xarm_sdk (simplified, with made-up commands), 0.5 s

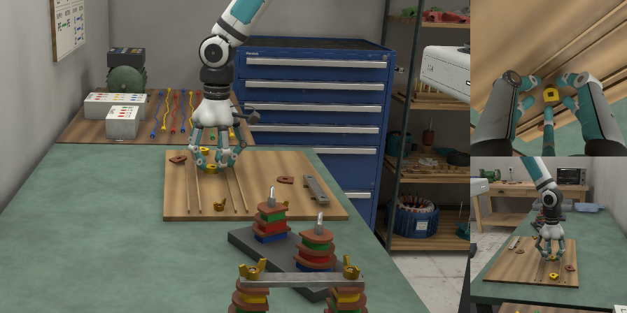R 595 -170 39, 0 0 -100, 100 0 0, 52, tips 0 -34 146, 32 -10 146, 20 27 147, -20 27 147, -32 -11 146. Base. Camera 671 1071 451, -9 -95 -31, -100 9 4
arm.set_servo_cartesian([594.7, -169.9, 38.9, -179.8, 0.1, 89.9])
arm.set_gripper_position(277)
arm.move_thumb(0.0, -34.0, 146.4)
arm.move_index(32.3, -10.3, 146.4)
arm.move_middle(19.7, 27.3, 146.5)
arm.move_ring(-19.8, 27.3, 146.6)
arm.move_little(-32.3, -10.7, 146.2)
base.move(0.0, 0.0, 0.0)

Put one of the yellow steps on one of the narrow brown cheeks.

arm.set_servo_cartesian([594.2, -169.9, 28.4, -179.9, 0.1, 89.9])
arm.set_gripper_position(269)
arm.move_thumb(0.0, -33.0, 146.4)
arm.move_index(31.3, -10.3, 146.4)
arm.move_middle(18.7, 26.3, 146.5)
arm.move_ring(-18.8, 26.2, 146.6)
arm.move_little(-31.3, -10.7, 146.2)
